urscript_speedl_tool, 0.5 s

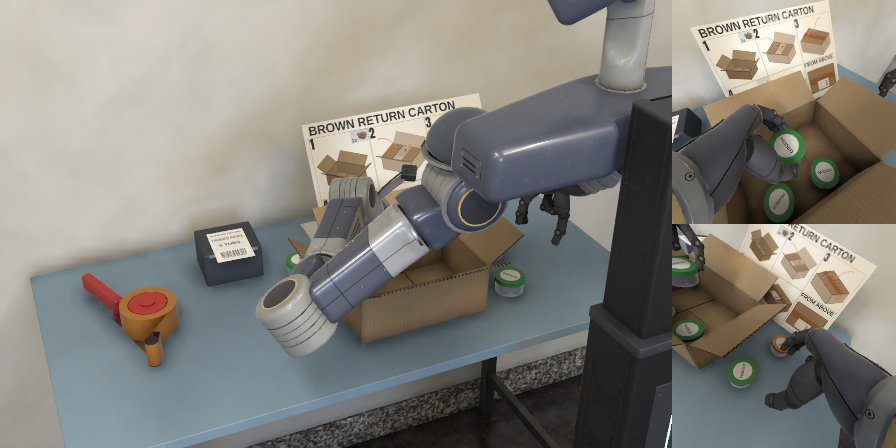R 379 932 1558, -26 96 -12, -58 -6 81, 74, tips 15 2 124, 24 91 125, 7 91 125, -10 40 66, -21 39 59. L 102 909 1483, 50 86 10, 20 0 -98, 54, tips 15 -12 125, 24 -81 125, 6 -80 125, -10 -42 56, -22 -42 51. Base. Camera 1053, -1 51 86, 100 2 0

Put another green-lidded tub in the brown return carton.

speedl(in_tool([-0.017, -0.009, 0.095, 0.07, -0.03, 0.13]), a=5) # right
rq_move(57) # right
set_thumb([0.000, 0.000, 0.000]) # right
set_index([0.000, 0.000, 0.000]) # right
set_middle([0.000, 0.000, 0.000]) # right
set_ring([0.000, 0.000, 0.000]) # right
set_little([0.000, 0.000, 0.000]) # right
speedl(in_tool([0.010, -0.001, 0.012, 0.00, 0.00, 0.00]), a=5) # left
rq_move(150) # left
set_thumb([0.000, 0.000, 0.000]) # left
set_index([0.000, 0.000, 0.000]) # left
set_middle([0.000, 0.000, 0.000]) # left
set_ring([0.000, 0.000, 0.000]) # left
set_little([0.000, 0.000, 0.000]) # left
set_base([0.000, 0.000, 0.000])
